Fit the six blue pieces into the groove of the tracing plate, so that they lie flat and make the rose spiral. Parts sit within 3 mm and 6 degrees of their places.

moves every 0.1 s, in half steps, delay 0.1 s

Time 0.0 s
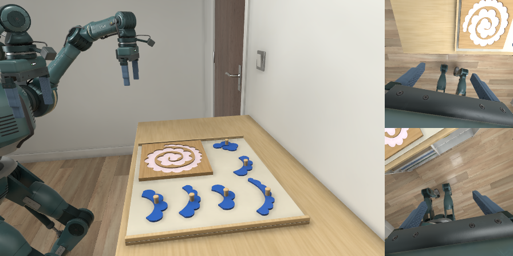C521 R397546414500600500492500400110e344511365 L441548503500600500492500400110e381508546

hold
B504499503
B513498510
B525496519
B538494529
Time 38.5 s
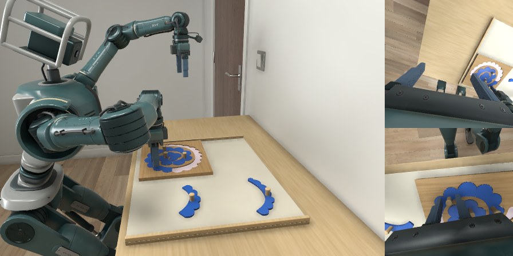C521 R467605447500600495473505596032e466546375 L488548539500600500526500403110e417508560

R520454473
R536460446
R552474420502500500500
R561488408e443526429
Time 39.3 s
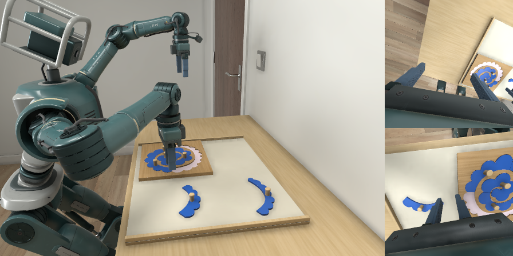C521 R486595419500600499472501596032e448553354 L488548539500600500526500403110e417508560

R549504426500500498500
R541508437
R531516450
R523520463500500500500
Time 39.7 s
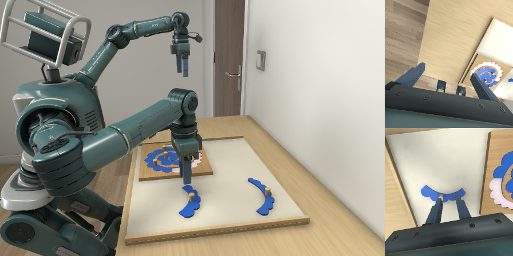C521 R496596404500600500472500596032e443556351 L488548539500600500526500403110e417508560

R513514482
R505506495
hold
hold
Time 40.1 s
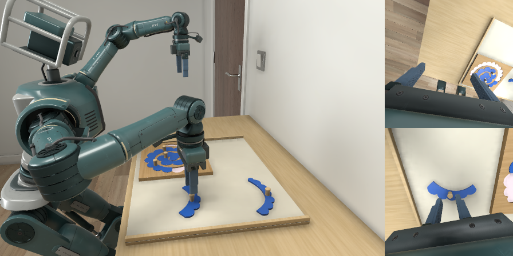C521 R498599400500600500472500596032e443557351 L488548539500600500526500403110e417508560

R500518502
R501536504
R500542502
R500534502
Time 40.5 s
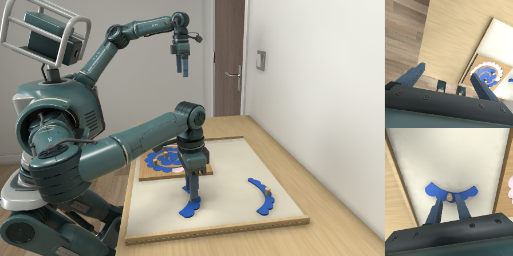C521 R498605401500600500472500596032e443558351 L488548539500600500526500403110e417508560

R500520500
R500506500
hold
hold
R500500500500500500469
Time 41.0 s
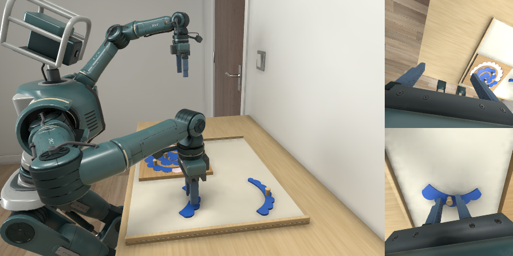C521 R498607401500600500472500596032e442559350 L488548539500600500526500403110e417508560

hold
hold
hold
hold
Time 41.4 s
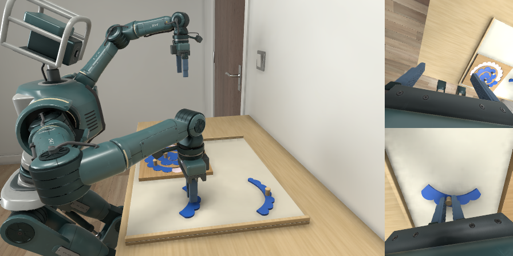C521 R498607401500600500472500596014e442559350 L488548539500600500526500403110e417508560

hold
R500486500
R500466500
R500446514500504500500
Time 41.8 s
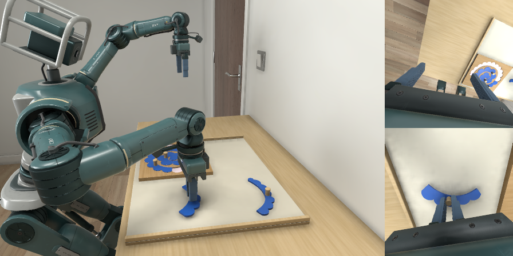C521 R498604401500600500472500596013e443558351 L488548539500600500526500403110e417508560

R499434536500514500500
R499442568500528500500e538464530
R496466600500544500500e554458546
R494486618500556500500e564464559
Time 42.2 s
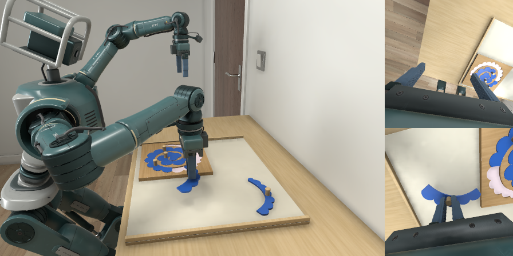C521 R498593415500600500492500600013e451551357 L488548539500600500526500403110e417508560

R494498618500558500500e562466565
R495504608502552500500
R495510594502544500500
R495520576502534500500
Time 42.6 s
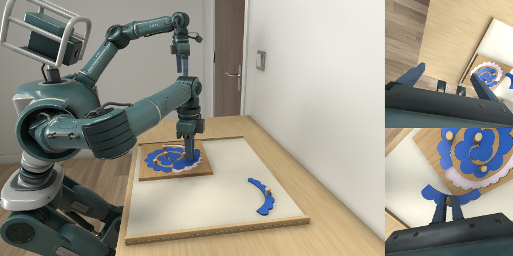C521 R496593435500600499526501597013e460546368 L488548539500600500526500403110e417508560

R498530558502524500500
R499536536500514500500
R500536516500506500500
R499526504
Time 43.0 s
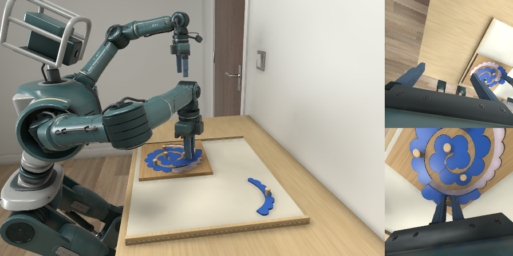C521 R496600447500600499541501591013e467546377 L488548539500600500526500403110e417508560

hold
R500502498
hold
R500500500500502500500
hold
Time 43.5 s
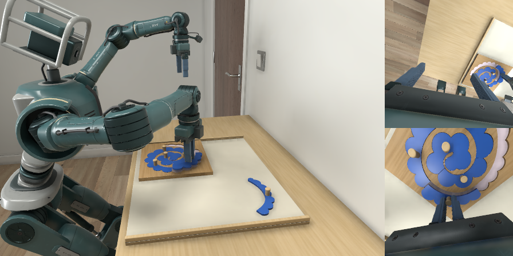C521 R496602446500600500541500591013e467547377 L488548539500600500526500403110e417508560

hold
R497506504
R497512506
R497514504
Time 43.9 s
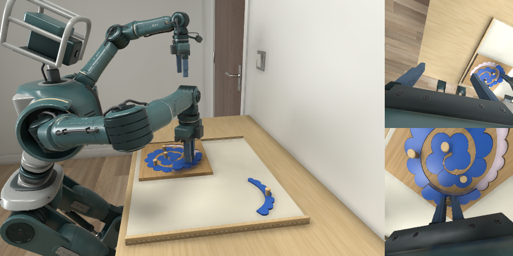C521 R496603447500600500542500591013e468547377 L488548539500600500526500403110e417508560

R500510502
R500508500
R500508500
hold
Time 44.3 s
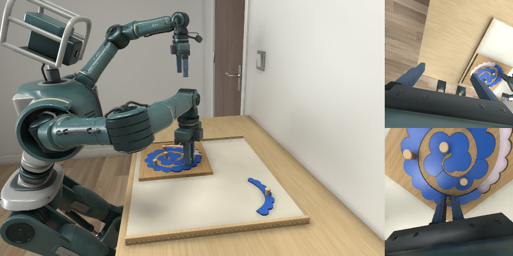C521 R495605447500600500542500591013e468548377 L488548539500600500526500403110e417508560

R500502500
hold
hold
R500502500500500500519
hold
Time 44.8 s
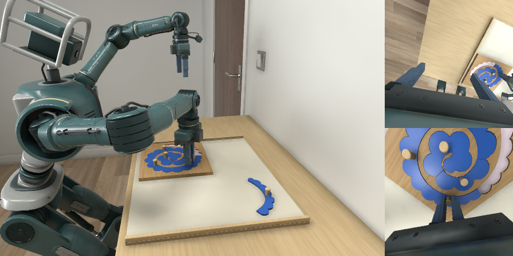C521 R495606447500600500542500591018e468548377 L488548539500600500526500403110e417508560

hold
hold
R500488500
R502466500
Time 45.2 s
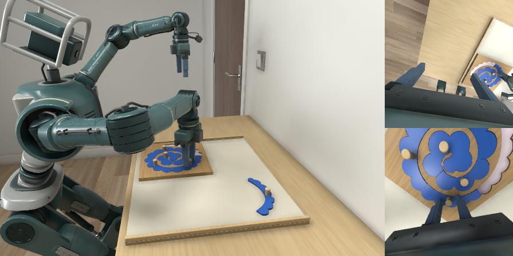C521 R495605447500600500542500591032e468548377 L488548539500600500526500403110e417508560

R516454490500496500500
R538456471500490500500
R565470451500484500500e491490491
R584484437500478500500
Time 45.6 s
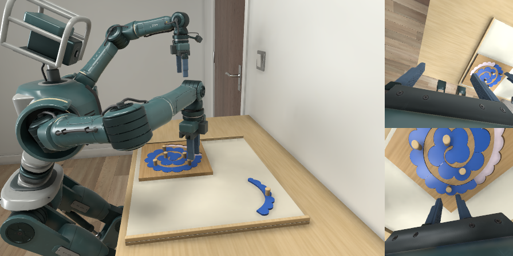C521 R503596442500600500536500593032e467546376 L488548539500600500526500403110e417508560

R593494430500470500500
R595500426498466500500
R595500426498464498500
R593502428498464498500
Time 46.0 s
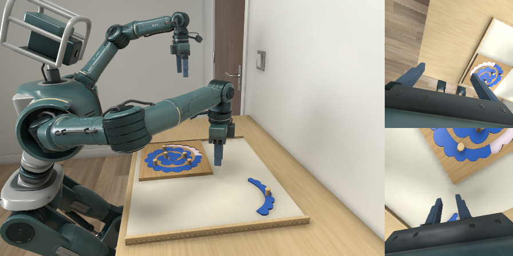C521 R523595426499600500513500599032e468548377 L488548539500600500526500403110e417508560

R590502432500466498500
R584502437500470498500
R574504444498476498500
R565506453498482500500
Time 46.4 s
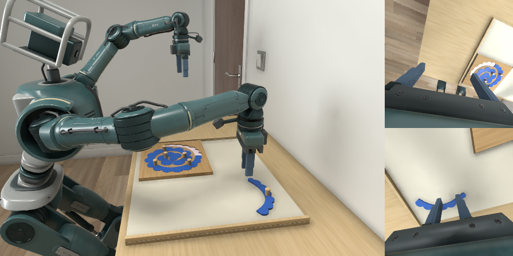C521 R541595413500600501491499600032e472549384 L488548539500600500526500403110e417508560

R554512461498486500500
R543520470498490498500
R529518482
R513510492
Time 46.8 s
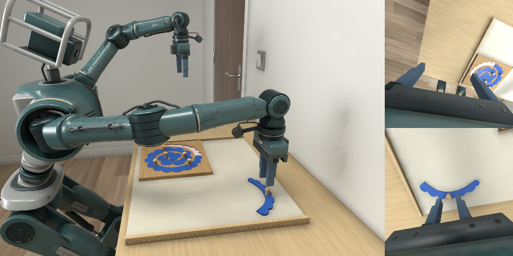C521 R550598406500600500484500599032e476552394 L488548539500600500526500403110e417508560

hold
hold
R499518504
R499536506
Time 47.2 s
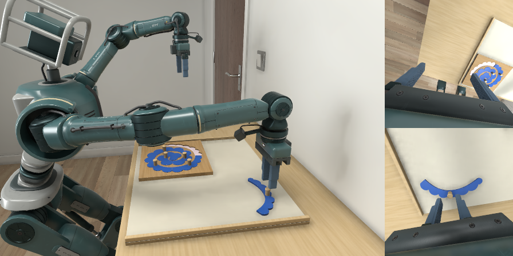C521 R550600406500600500484500599032e477553394 L488548539500600500526500403110e417508560

R499542504
R500532500
R500518500
hold
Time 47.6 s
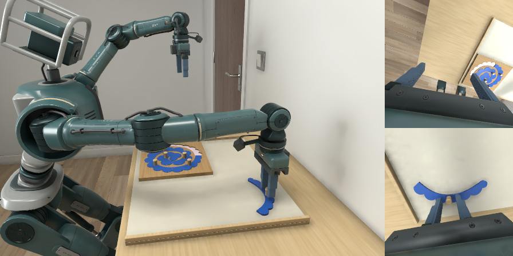C521 R550607407500600500484500599032e477555393 L488548539500600500526500403110e417508560

hold
hold
R500498500500500500468
hold
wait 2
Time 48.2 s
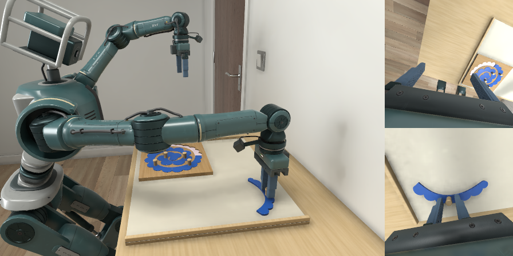C521 R550607407500600500484500599019e477556392 L488548539500600500526500403110e417508560

hold
hold
R500490500
R500468500
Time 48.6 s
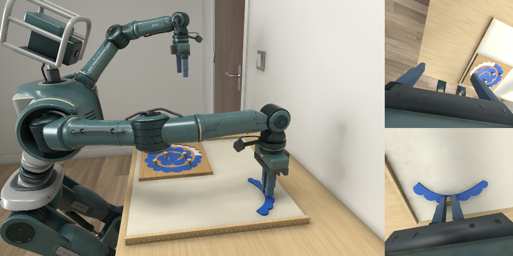C521 R550607407500600500484500599013e477556392 L488548539500600500526500403110e417508560

R495448509500496500500
R482436526500492500500
R463444551500486500500
R443464577500478500500
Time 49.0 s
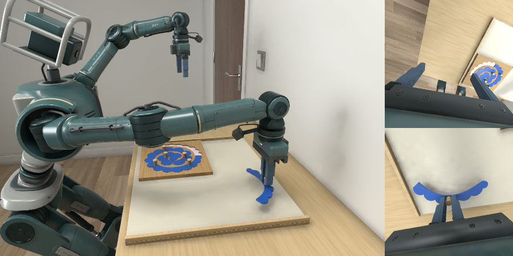C521 R549597409500600500481500598013e476551392 L488548539500600500526500403110e417508560

R430484593502470502500e484480471
R425494601502466502500
R425498601502462502500
R425500603502458502500
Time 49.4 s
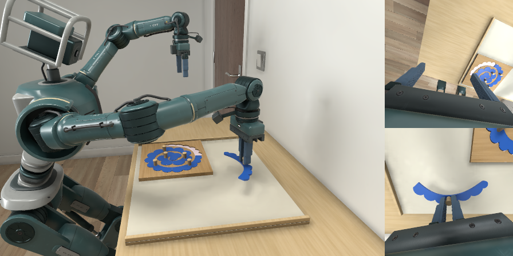C521 R533592430501600499458501591013e472547386 L488548539500600500526500403110e417508560

R425500603502456500500
R425500603502456500500
R423500600500456502500
R425500601500458502500e512488544
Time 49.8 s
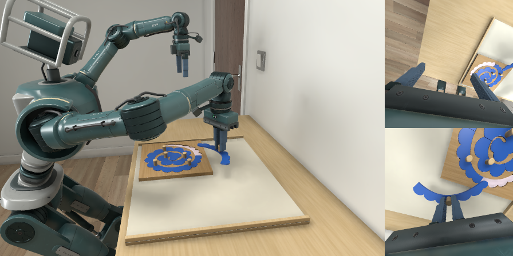C521 R517592452501600500431501573013e474546391 L488548539500600500526500403110e417508560

R428502597502462500500e511486548
R433502590502468500500
R441506579502474502500
R450512570500480502500
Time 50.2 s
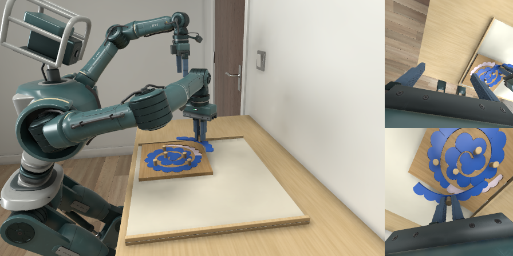C521 R502593472500600500414500552013e477543402 L488548539500600500526500403110e417508560

R458522557500484500500
R468532542500490500500
R483536524502494500500
R493534509
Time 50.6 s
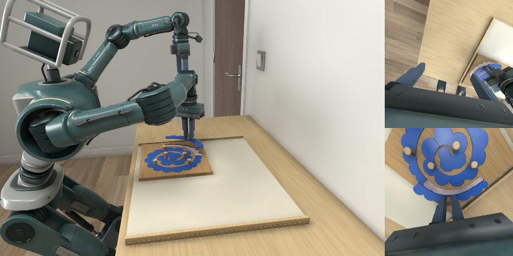C521 R493598483500600499410500543013e478546409 L488548539500600500526500403110e417508560

R498524502
R502512500500500500500
hold
hold
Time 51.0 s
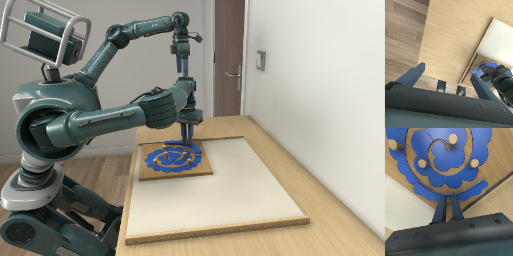C521 R493602483500600500409500542013e479547409 L488548539500600500526500403110e417508560

hold
R496502497498500498500
R495506495499498496500
R496508497
R500510500
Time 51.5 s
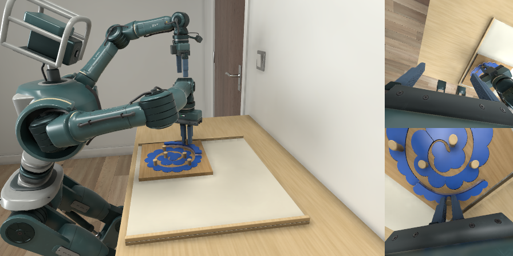C521 R493603483501600499409502541013e479547409 L488548539500600500526500403110e417508560

R500510500
R500508500
hold
R500502500
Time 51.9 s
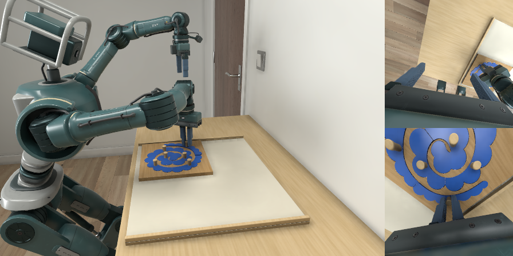C521 R493605483502600499409502541013e479548409 L488548539500600500526500403110e417508560

hold
hold
R500500500500500500519
hold
hold
